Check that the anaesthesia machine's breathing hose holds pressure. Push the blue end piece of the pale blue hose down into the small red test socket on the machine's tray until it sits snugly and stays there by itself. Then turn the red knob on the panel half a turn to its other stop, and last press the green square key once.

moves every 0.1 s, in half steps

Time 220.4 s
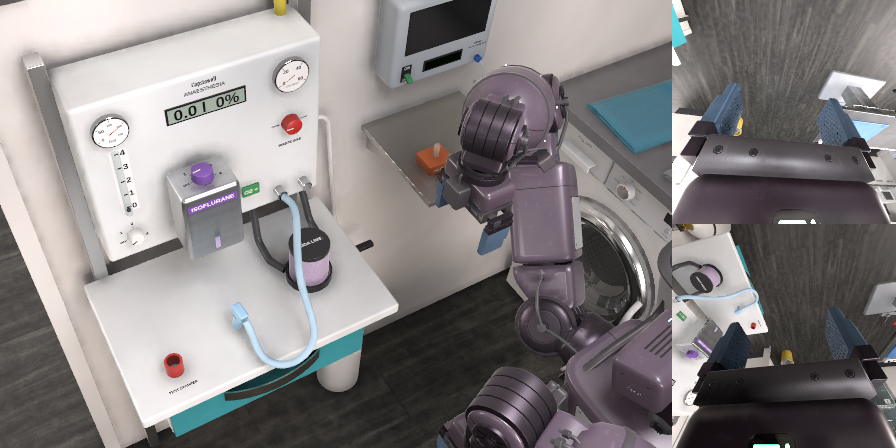C548 R556704433500600501550501413094e592701500 L550711337500600500550500414094e619688290

R500500500500500500462
R495506503500502500500
R485516506500508500500e484512510
R467534514500516503500e460530519
R448554522500524506500
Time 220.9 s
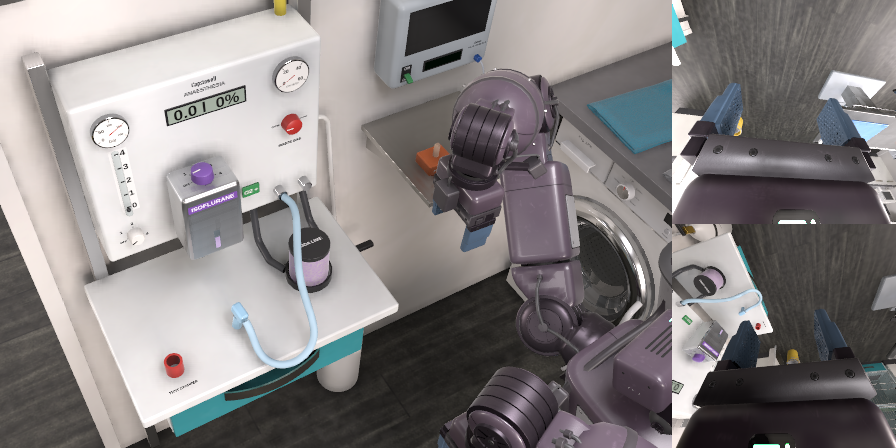C548 R552708435498600501543501410061e588703502 L551711337500600500550500414094e619688290

R432570529500530506500
R426574529500534506500e475540526
R426576529500536506500e490530521
R426576529499536507500e503520515
R425578531499536507500e507512511
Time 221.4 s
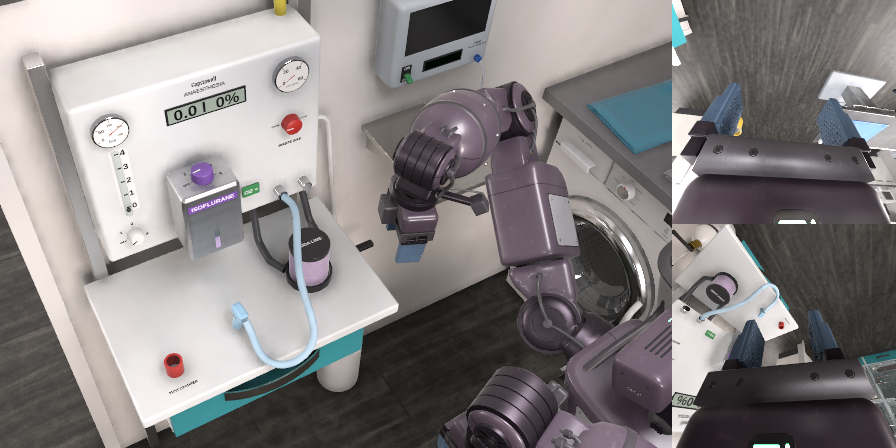C548 R533728443494600502514503401056e583713508 L551711337500600500550500414094e619688289

R423578532500536506500e508504506
R423578532500536506500e503498500
R423578532502536507500
R423578532501536508500
R423578532499536507500
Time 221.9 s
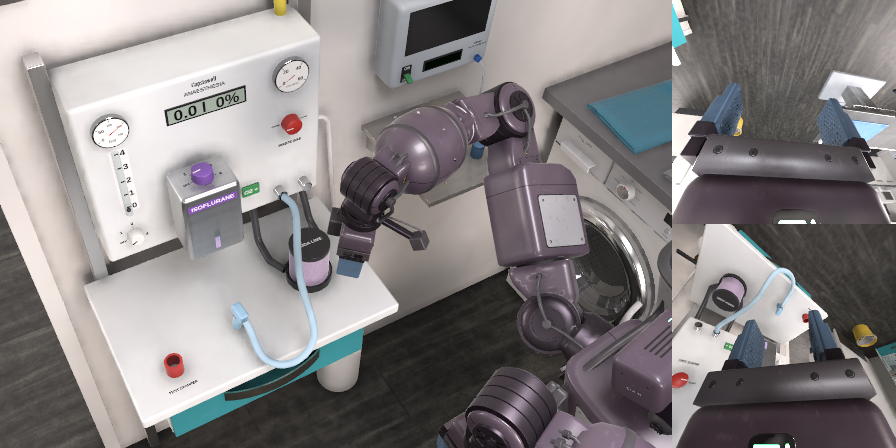C548 R514748451490599505482503402056e582713508 L550711337500600500550500414094e619688289

R425578534499536507500
R423578532499536507500
R423578532501536508500
R423578532502538507500
R423578532500538506500
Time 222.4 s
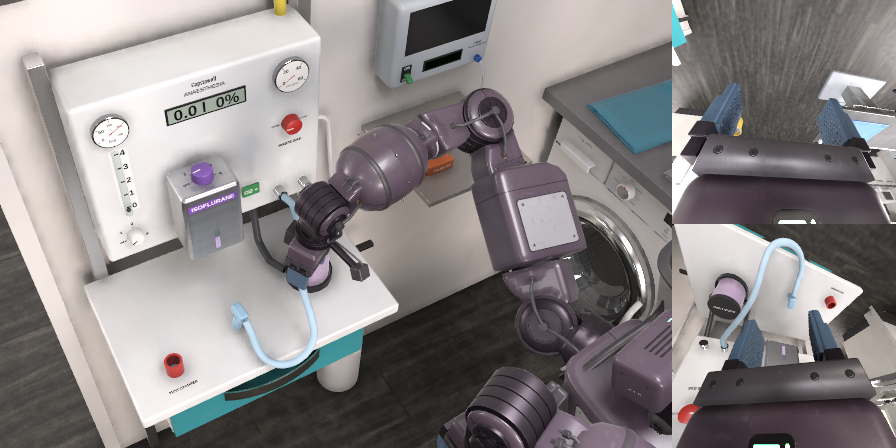C548 R495768459486599509452501412056e572716506 L550711337500600500550500414094e619688289

R422576534499536507500
R422578534499536507500
R425580534499536507500
R430584530500532506500
R436588530500528506500
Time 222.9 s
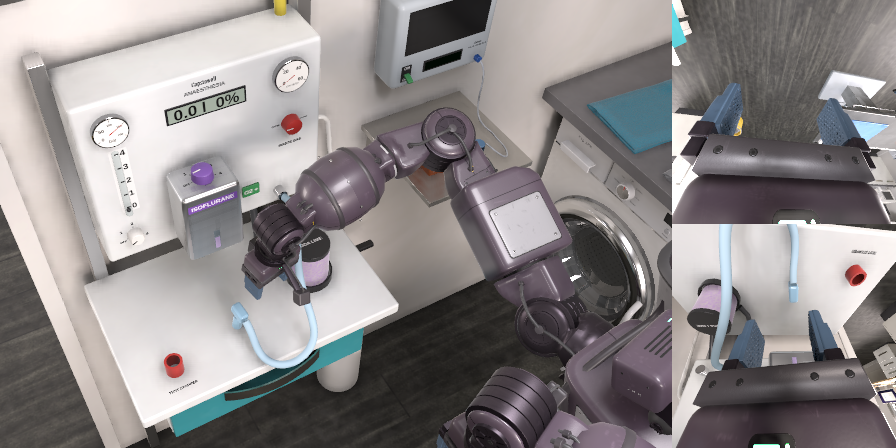C548 R476789467485598513428498430056e558727505 L550711337500600500550500414094e619688289

R447592526500522506500
R458592525502514504500
R472576518500508503500
R485554511
R493528505
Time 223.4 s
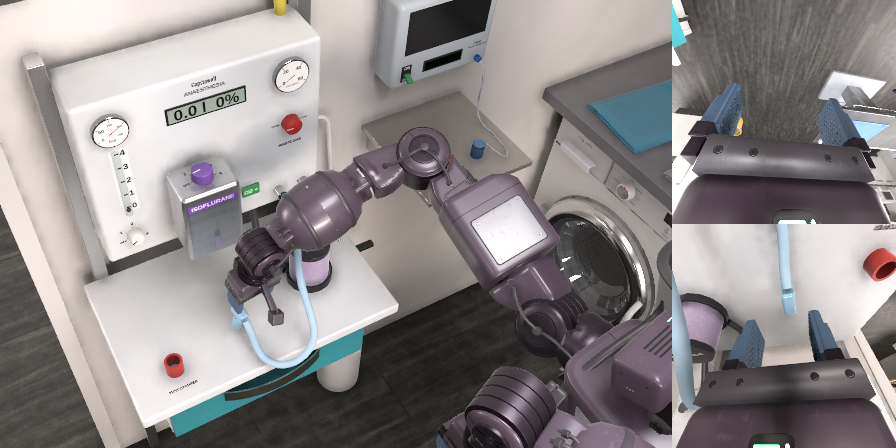C548 R468808472484598515422496437056e550739505 L550711337500600500550500414094e619688289

R497512503
hold
R500502500
hold
hold
R500502500500500500494
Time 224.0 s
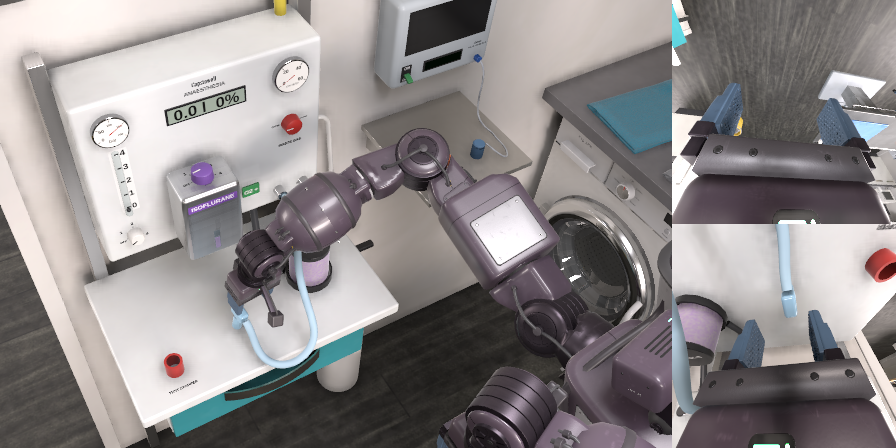C548 R468809472484598515422496437056e549739505 L550711337500600500550500414094e619688289

R495512503
R488528505
R479550509503502500500
R475566511
R478570510502500501500
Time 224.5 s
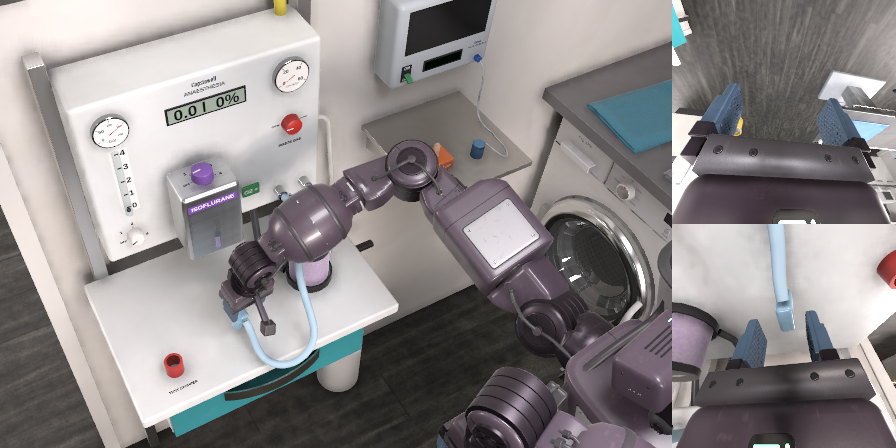C548 R464820474484597516422497438050e545746504 L550711337500600500550500414094e619688289

R484560510
R491542508
R496528505
R497514503
hold
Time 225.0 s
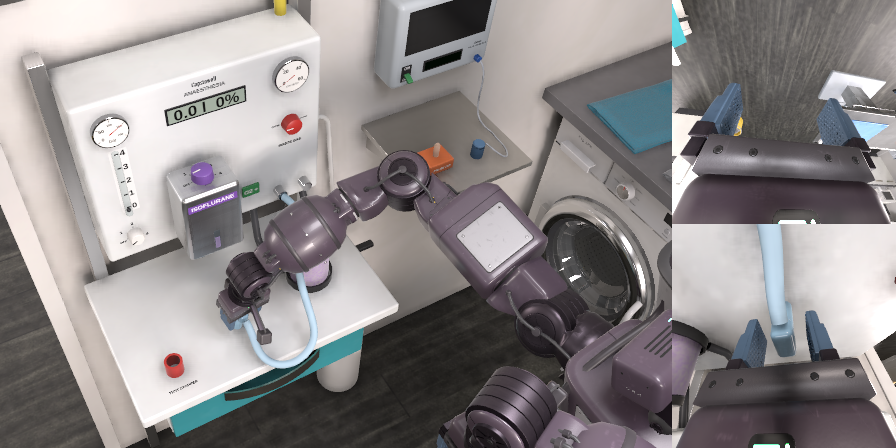C548 R462828475483597516422497438050e543753503 L550711337500600500550500414094e619688289

hold
R501498498500500500460
R500500500500500500460
R500500500500500500460
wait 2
R500500500500500500460
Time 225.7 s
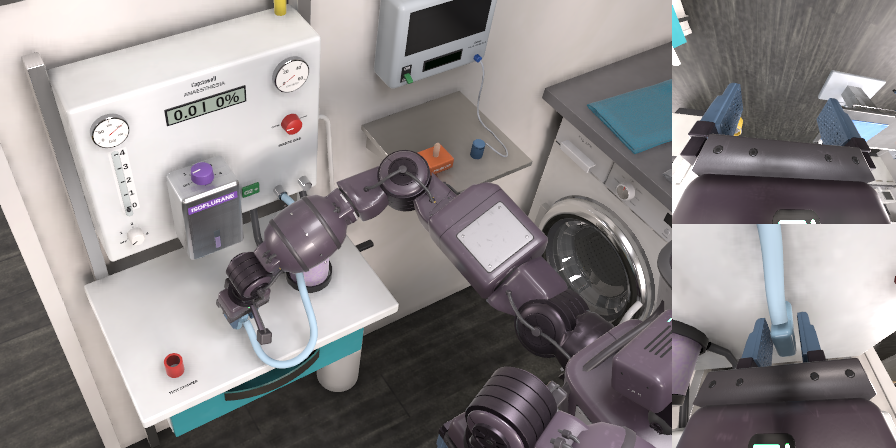C548 R462828475483597516422497438026e543752503 L550711337500600500550500414094e619688289

hold
hold
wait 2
R497492497500496500500
R492480494500492497500
R483462486497484495500
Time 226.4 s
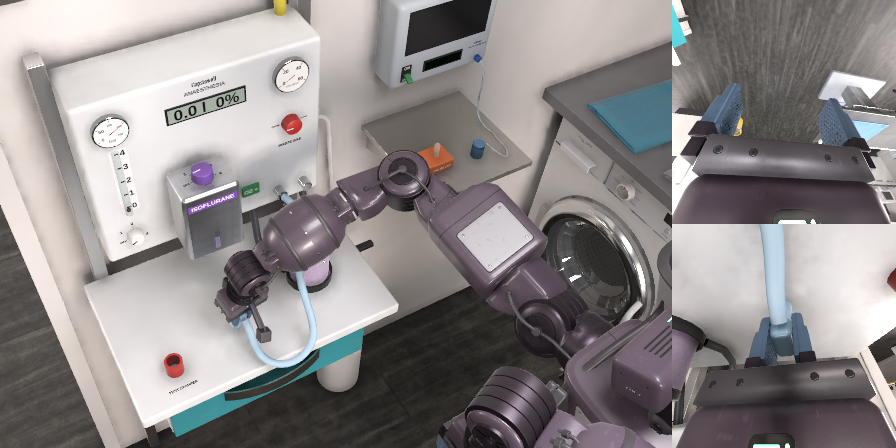C548 R461826474484598515424498435021e543752503 L550711337500600500550500414094e619688289

R474452478496476492500
R463452472495470491500
R454458464495466488500
R445470459495464488500
R439480454495466488500
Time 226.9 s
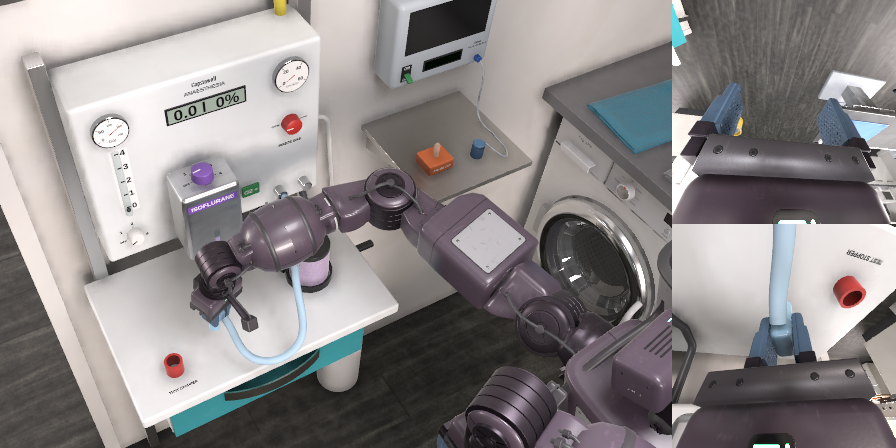C548 R452816467489599508442500419021e536759497 L550711337500600500550500414094e619688289

R435490450495466488500
R433496449495466488500
R436498449496466489500
R444498455498470490500
R457496467499478492500 L500500500
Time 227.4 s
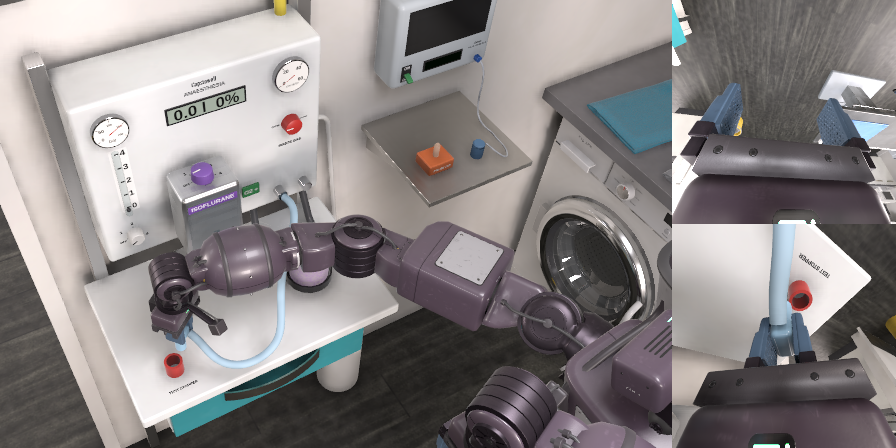C548 R434815454498600500468500405021e521770476 L550711337500600500550500414094e619688289

R475498479500486494500
R488498490500492497500
hold
R498500499
hold
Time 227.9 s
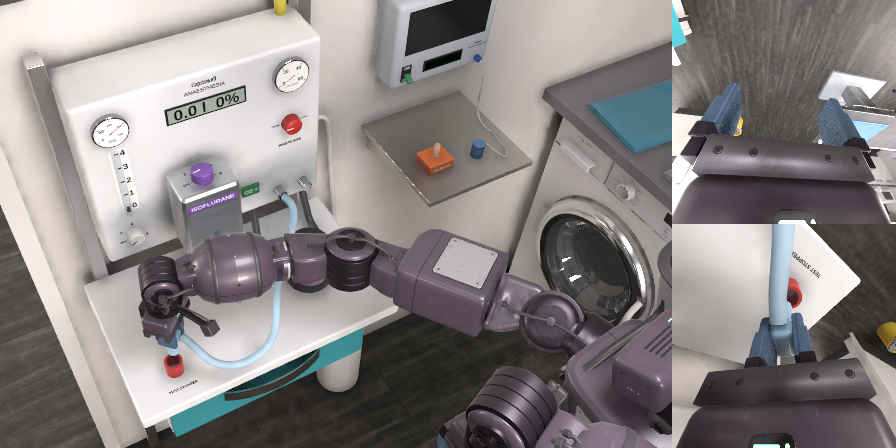C548 R432815452500600500473500404021e517770469 L551711337500600500550500414094e619688289

hold
hold
R500502497
R499506492
R499516486
R499526486
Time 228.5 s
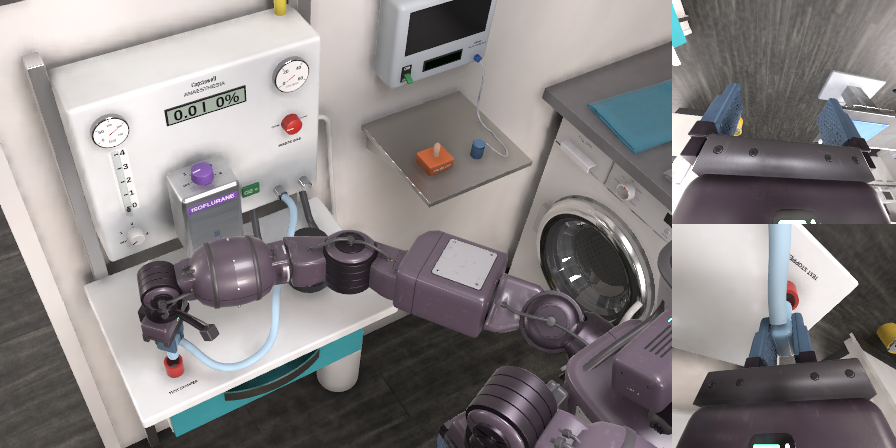C548 R432817450500600500473500404021e517771468 L550711337500600500550500414094e619688290

R499536489
R498544493
R498548496
R498548499
R497536497
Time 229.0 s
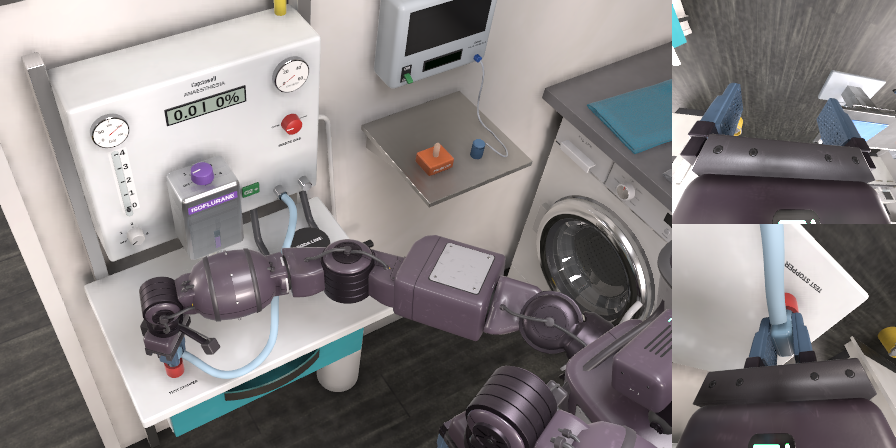C548 R432828450501600500473500404021e516776466 L551711337500600500550500414094e619688290

R498526496
hold
R498510496
hold
hold
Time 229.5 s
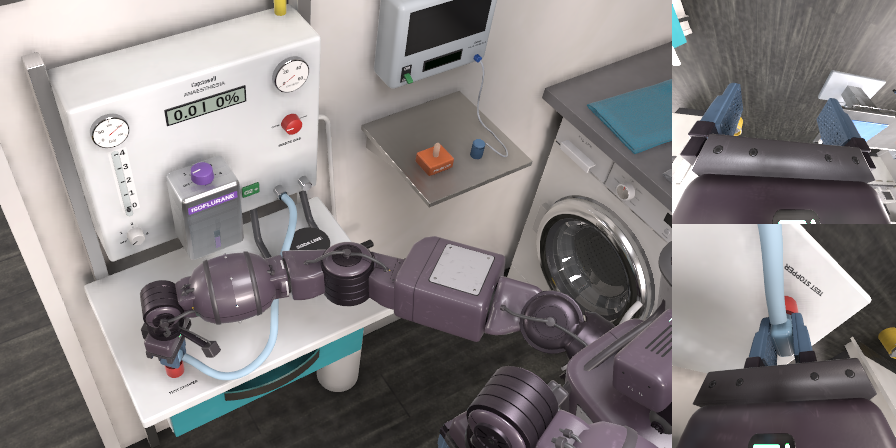C548 R432829449501600501474501404021e516777465 L551711337500600500550500414094e619688289

R498508496
R497506497499502502529
hold
hold
hold
hold
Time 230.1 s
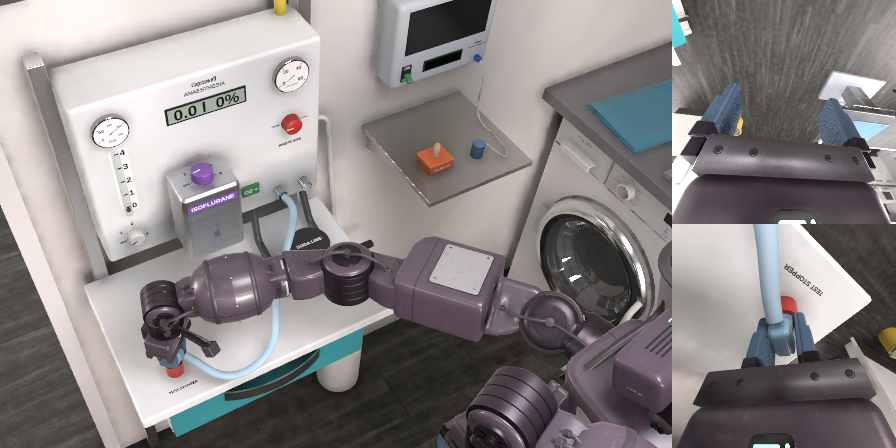C548 R432829449500600500474500404033e516777465 L551711337500600500550500414094e619688290

hold
hold
hold
hold
hold
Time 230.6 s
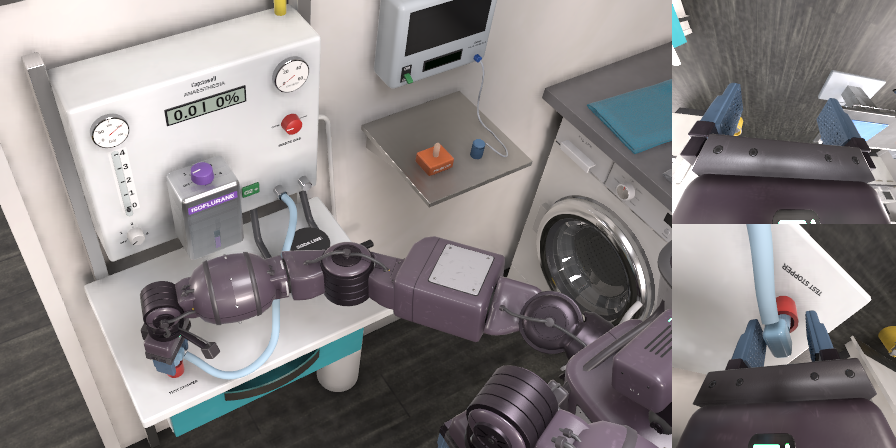C548 R432829449500600500473500404050e516777465 L551711337500600500550500414094e619688290

hold
hold
R502486501500500500512
R500468500
R502436501
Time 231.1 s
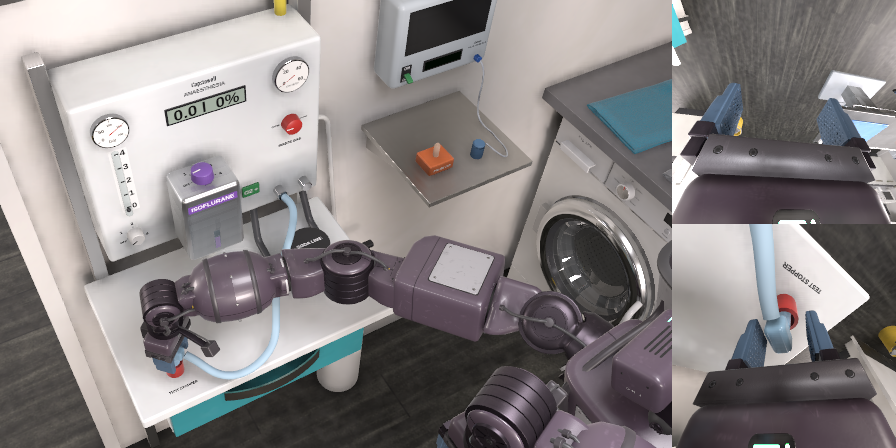C548 R432827449500600500473500404050e516776466 L550711337500600500550500414094e619688290

R509416505502502504500
R523412519508506512500
R541424532514508517500
R552436541519512521500
R559440545521514525500
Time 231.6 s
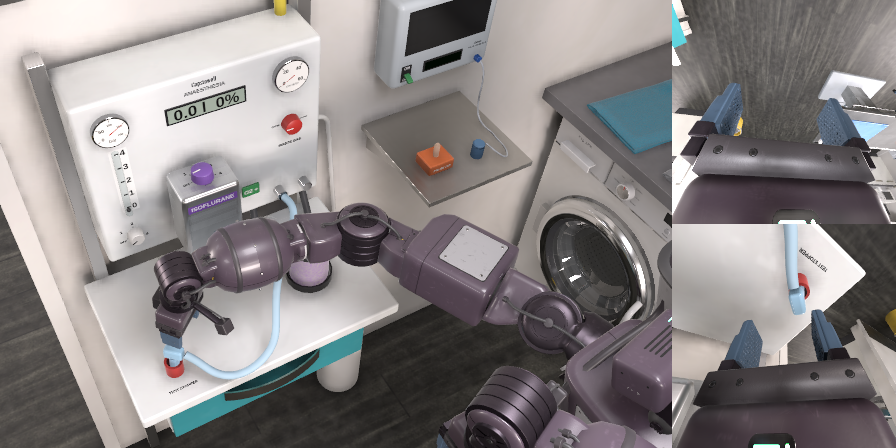C548 R438807454489599509467505406062e524764482 L550711337500600500550500414094e619688290

R562442547521514528500
R565440550522514529500
R565440550522514529500
R564442548521514528500
R561442549522514526500
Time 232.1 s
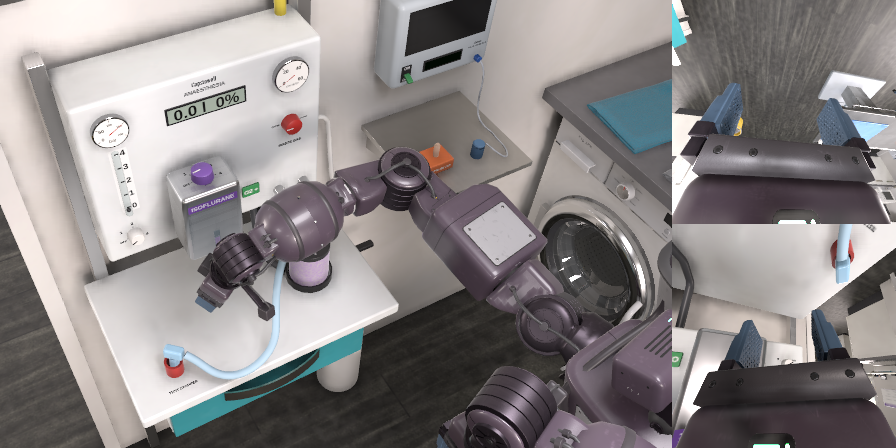C548 R455791466466589531454513412062e542746501 L550711337500600500550500414094e619688290

R563440550522514526500
R561440551522514529500
R562440554522514529500
R557444556522514526500
R553446558522516526500
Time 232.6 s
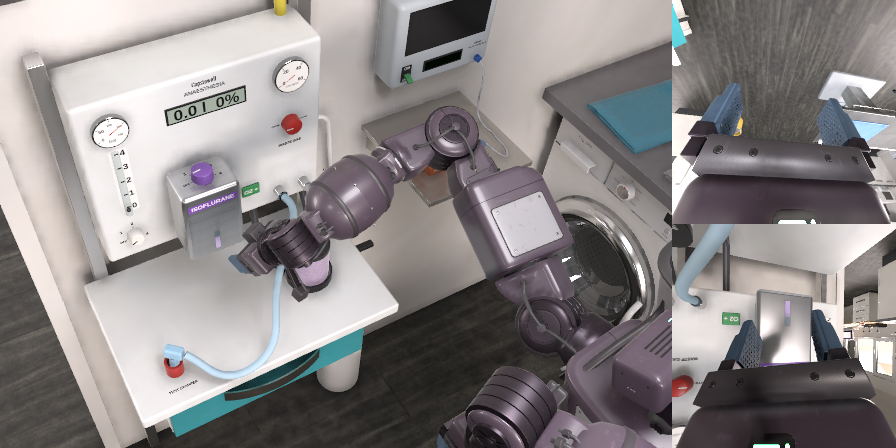C548 R470776480451570552440516422062e561725506 L551711337500600500550500414094e619688290

R551448561522516529500e570442501
R551448564522514529500e568448500
R548450567522514529500
R546452570522514529500
R542456572522514526500
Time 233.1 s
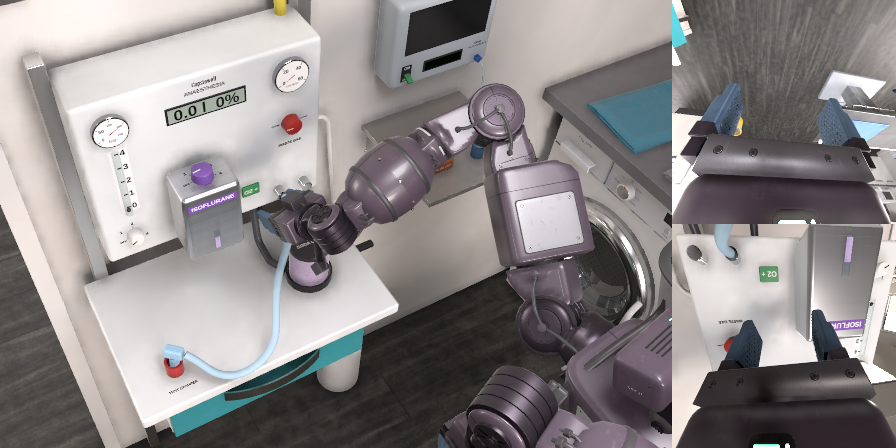C548 R483762496443543570427512433062e578711505 L551711337500600500550500414094e619688290

R539458575522516526500
R537458578522516529500
R537460578522514529500e540482492
R534462578522514529500e534488494
R532466574522514526500e525490495
